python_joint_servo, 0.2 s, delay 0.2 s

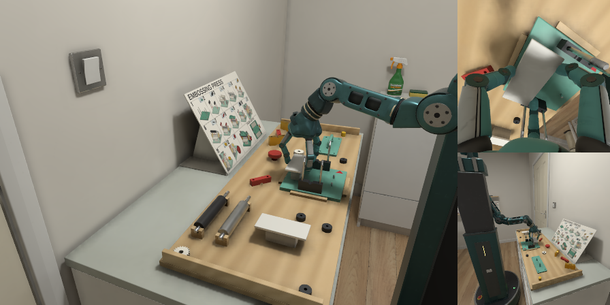R joints 113 22 75 16 -61 154, -84 -465 78, 0 0 -100, 0 100 0, 76, tips 0 -42 153, 42 24 153, -42 24 153. Torso joints 777. Base. Camera 834 -300 528, -83 -37 -42, -41 91 -1
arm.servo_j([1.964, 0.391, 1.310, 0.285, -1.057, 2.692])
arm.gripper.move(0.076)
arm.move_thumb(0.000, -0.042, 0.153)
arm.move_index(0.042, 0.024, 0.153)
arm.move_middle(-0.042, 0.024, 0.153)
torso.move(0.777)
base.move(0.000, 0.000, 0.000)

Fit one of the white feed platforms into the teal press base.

arm.servo_j([1.964, 0.392, 1.294, 0.288, -1.043, 2.687])
arm.gripper.move(0.062)
arm.move_thumb(0.000, -0.025, 0.148)
arm.move_index(0.033, 0.019, 0.151)
arm.move_middle(-0.032, 0.019, 0.151)
